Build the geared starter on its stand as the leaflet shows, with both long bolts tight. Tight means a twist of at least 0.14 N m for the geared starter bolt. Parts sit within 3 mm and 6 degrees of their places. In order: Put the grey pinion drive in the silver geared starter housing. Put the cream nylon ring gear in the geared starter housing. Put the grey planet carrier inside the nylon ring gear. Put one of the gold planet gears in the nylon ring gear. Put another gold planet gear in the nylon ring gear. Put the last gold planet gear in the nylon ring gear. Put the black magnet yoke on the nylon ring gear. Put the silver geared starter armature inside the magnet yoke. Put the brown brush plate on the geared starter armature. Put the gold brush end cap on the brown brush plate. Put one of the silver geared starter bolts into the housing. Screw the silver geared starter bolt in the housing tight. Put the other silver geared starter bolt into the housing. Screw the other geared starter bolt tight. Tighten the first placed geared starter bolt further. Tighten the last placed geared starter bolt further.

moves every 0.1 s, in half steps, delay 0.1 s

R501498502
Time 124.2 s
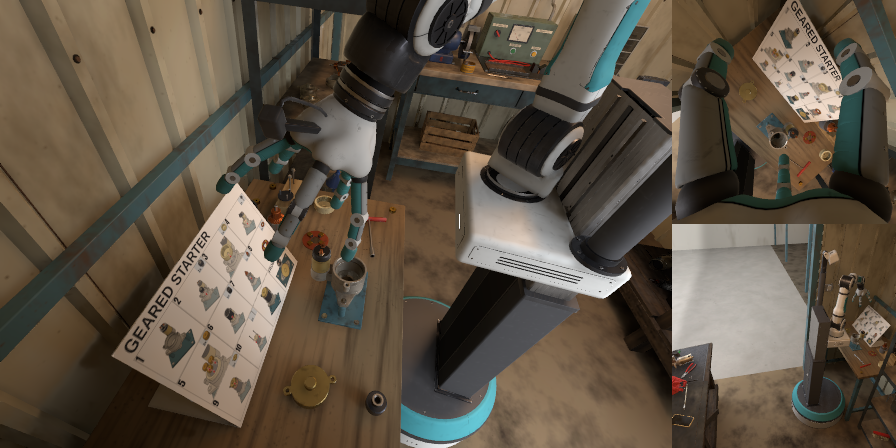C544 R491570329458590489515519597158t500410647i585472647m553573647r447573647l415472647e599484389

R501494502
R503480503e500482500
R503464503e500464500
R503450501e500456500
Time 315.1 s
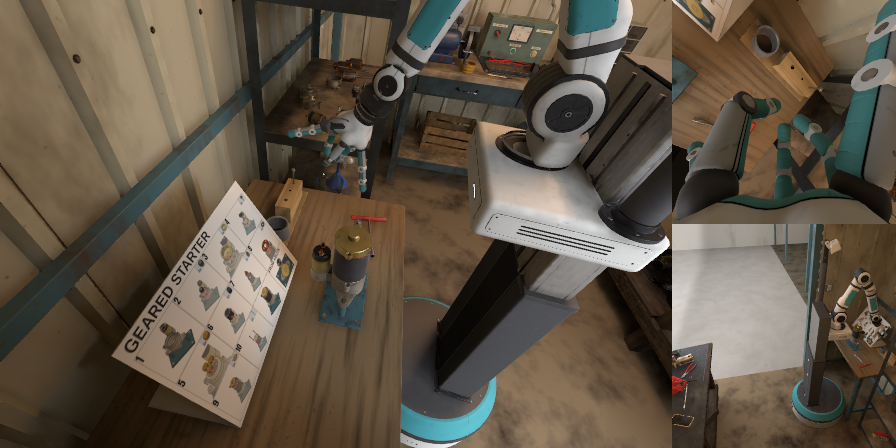C544 R504613430454587517529497596023t500480646i613464629m512516646r488516647l387463629e579469404

R483504559528478510500
R481504564528476506500
R478506567528476499500
R478506567527476493500
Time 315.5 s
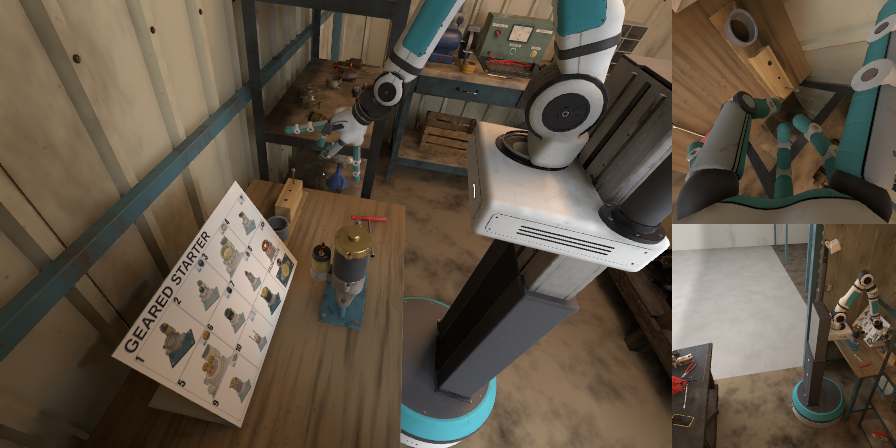C544 R500614441445580524514481597023t500480646i613464629m512516646r488516647l387463629e574471410

R481504560525480492500
R485502547519484492500
R493500526511490495500
R500500511
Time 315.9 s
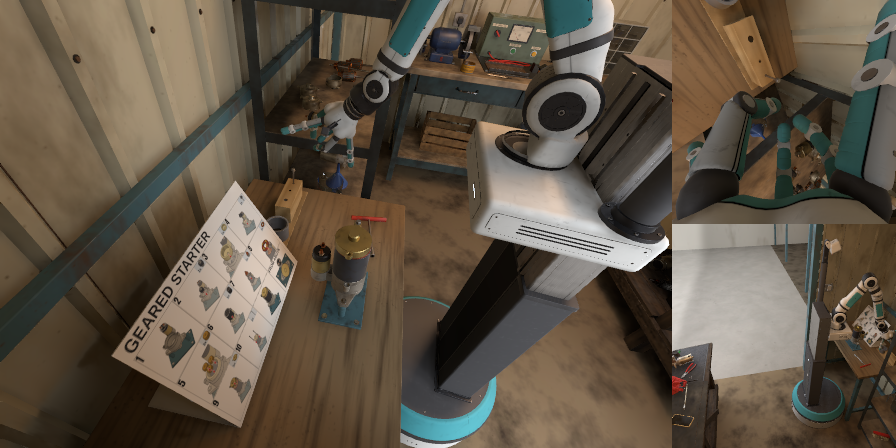C544 R495615454445578529498464593023t500480646i613464629m512516646r488516647l387463629e569475415

hold
hold
hold
hold
R493508505501494491500
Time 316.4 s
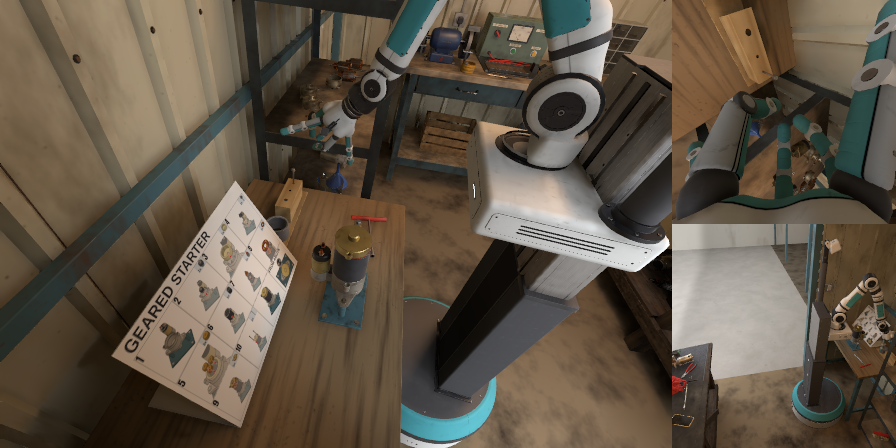C544 R495616455445578530496462592023t500480646i613464629m512516646r488516647l387463629e569475416

R483518511501488480500
R474526515498484475500
R470530517499480472500
R471532518499476470500
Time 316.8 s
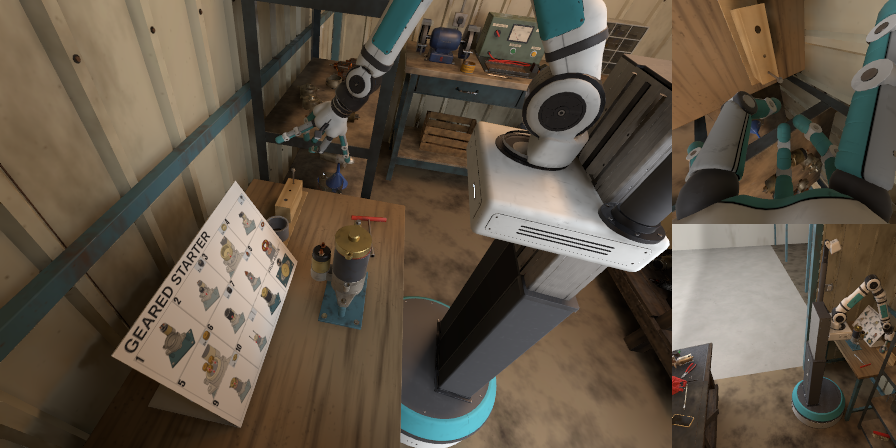C544 R490620458455586525482464591023t500480646i613464629m512516646r488516647l387463629e565478418

R470532517497476471500
R470534517495478472500
R472536516495476472500
R472536516493476473500
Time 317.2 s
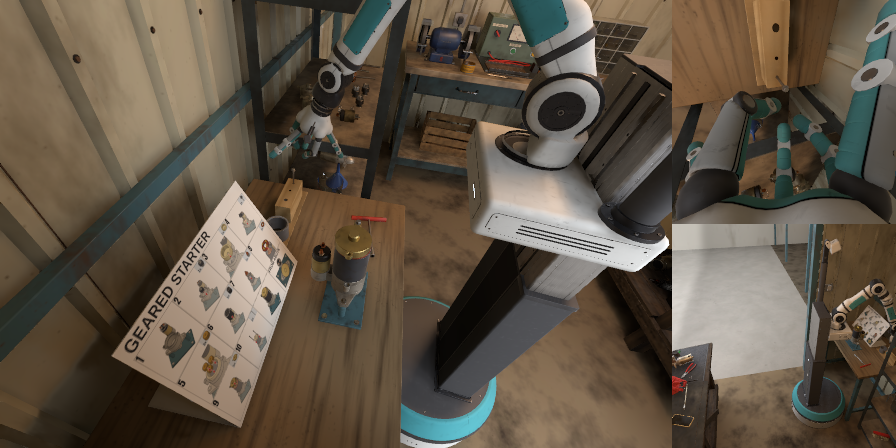C544 R484628461471594516459473587023t500480646i613464629m512516646r488516647l387463629e556485423

R474536515493476473500
R476536516491474473500
R477538514490476476500
R481538512491478478500
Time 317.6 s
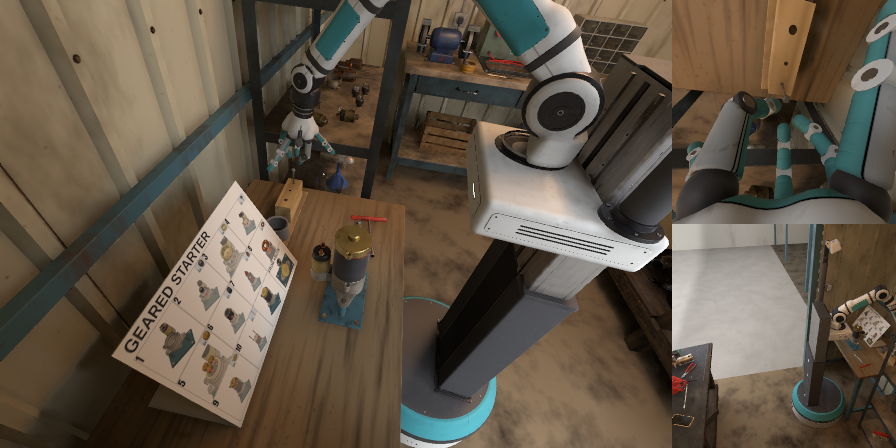C544 R478637464489599506439489578023t500480646i613464629m512516646r488516647l387463629e546497428

R488538507492480481500
R495540504495488489500
R500538500
R502522499
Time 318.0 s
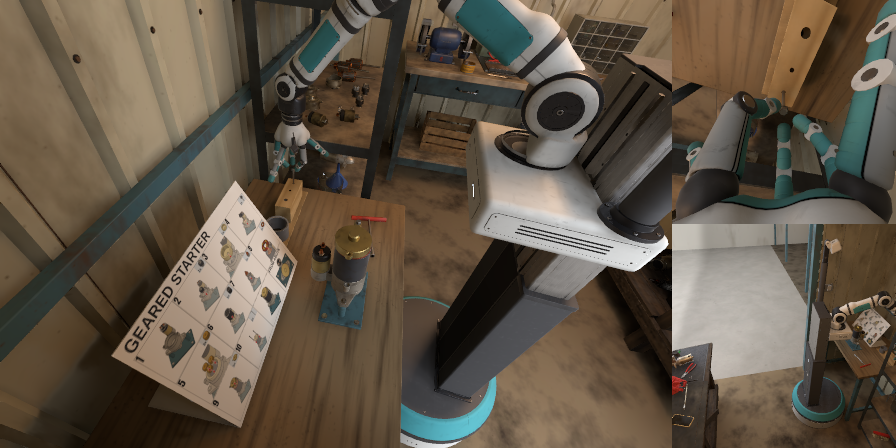C544 R476646465501600500429500571023t500480646i613464629m512516646r488516647l387463629e539509431

hold
hold
hold
Rt500501500m499499500r501498500
Rt500505500m497496500r503496500
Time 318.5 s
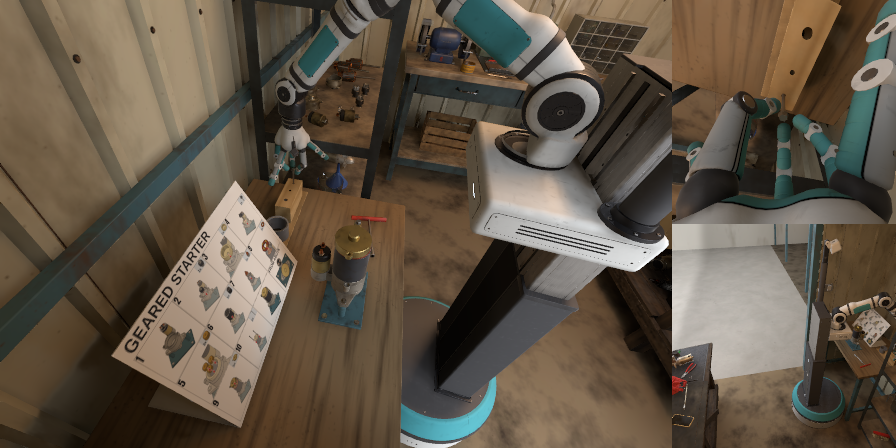C544 R476648465500600500429500571023t500480646i613464629m512516646r488516647l387463629e538511432

Rr503496500
Rt500505500m497496500r503495500
Rt500505500m497496500r504495500
Rt500505500m497496500r504495499
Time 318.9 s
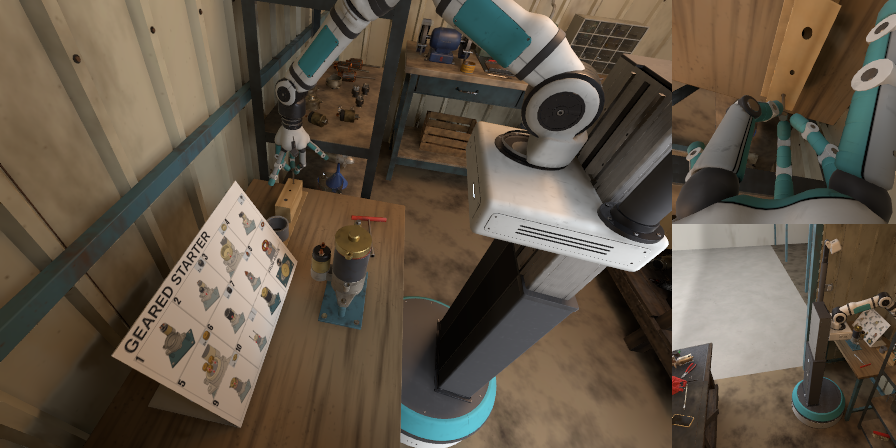C544 R476648465500600500429500571014t500485647i613464629m509513647r491512647l387463629e538511432

Rt500503500m497495500r504495499
Rt500503498m498497498r502497498
Rt500508495i498500502m496494495r505494495l503501503
Rt500513492i495502505m493492493r507491493l506502505
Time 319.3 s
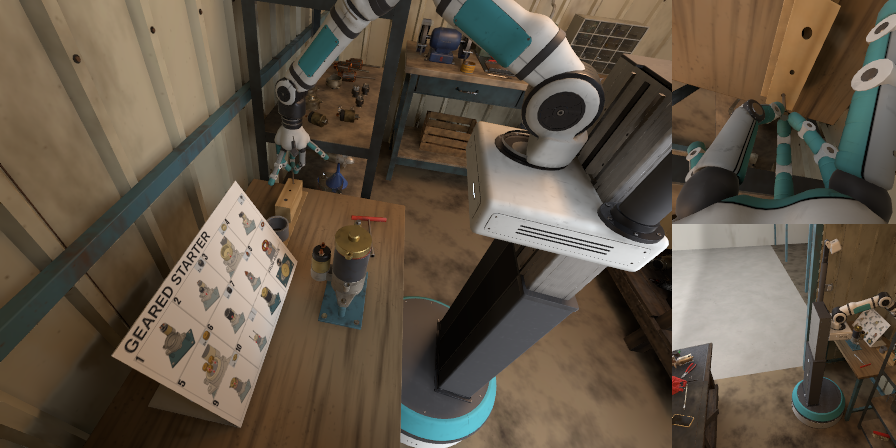C544 R476648465500600501429500571008t500487647i613464629m508510648r493509648l387463629e538511432

Rt500513492i492502507m493491493r507490493l506502505
Ri493502506l506502505
Rt500511493i493502506l506502505
Ri494502504l506502505
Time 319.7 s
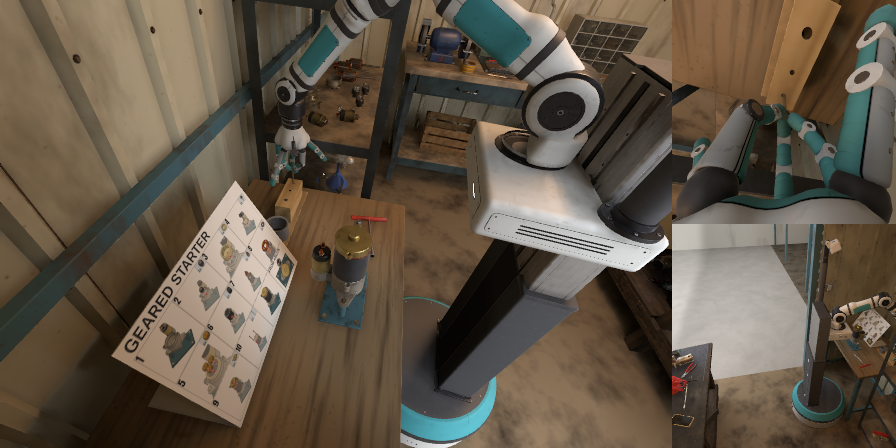C544 R476648465500600500429500571006t500490646i606465635m507510646r494508647l393465634e538511432

Rl506502504
Ri503499498l497499498
Ri503499498l497499498
Ri503499498
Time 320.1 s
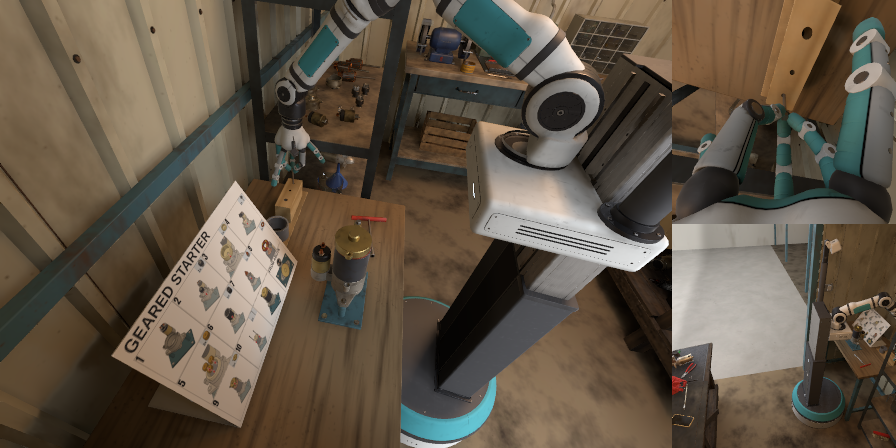C544 R476648465500600500429500571005t500490646i601467639m507510646r494508646l399467639e538511432

Ri503499498l497499498
Ri503499498
hold
Ri503499498l497499498
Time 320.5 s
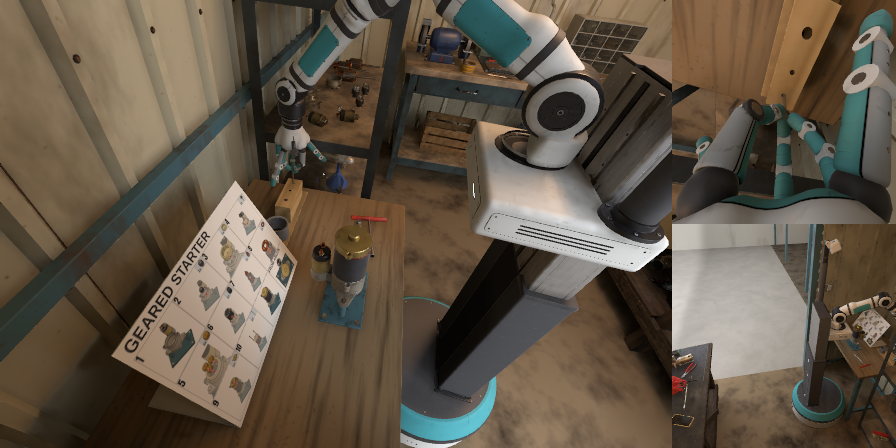C544 R476648465500600500429500571005t500490646i605466636m507510646r494508646l395466636e538511432

hold
hold
hold
R503472501
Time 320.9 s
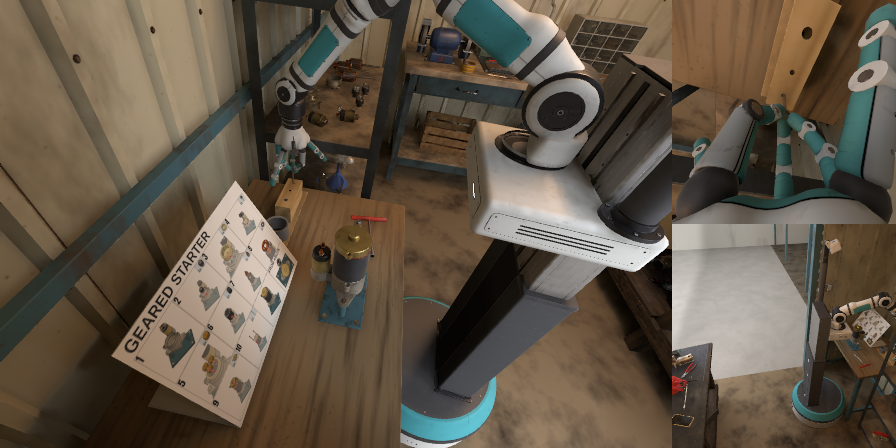C544 R476648465500600500429500571005t500490646i608465634m507510646r494508646l392465634e538511432

R503444501
R502426499
R503422497
R503418492498494501500
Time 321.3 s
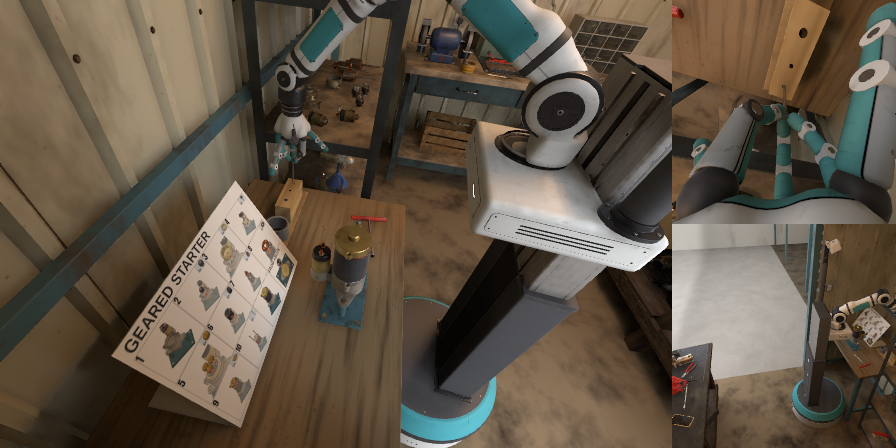C544 R476636465500600501429500571005t500490646i608465634m507510646r494508646l392465634e542505430

R510416481498490501500
R519418458500484500500
R526422437500480500500
R533430422499478498500
